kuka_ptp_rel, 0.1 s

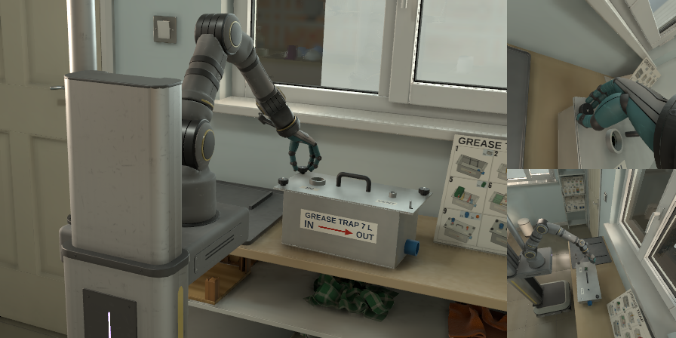R joints -5 30 -8 103 -48 27 83, 555 -79 172, 0 0 -100, 72 -70 0, 26, tips 16 21 104, 18 59 105, 3 60 105. Torso joints 575. Base. Camera -1167 -706 692, 88 39 -28, 42 -91 3

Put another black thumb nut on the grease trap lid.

PTP_REL {A1 10.39, A2 -0.14, A3 9.35, A4 0.69, A5 3.31, A6 -3.35, A7 -14.22}
GRIP(24.9)
SET_thumb({thumb_x -1.1, thumb_y -0.7, thumb_z 0.1})
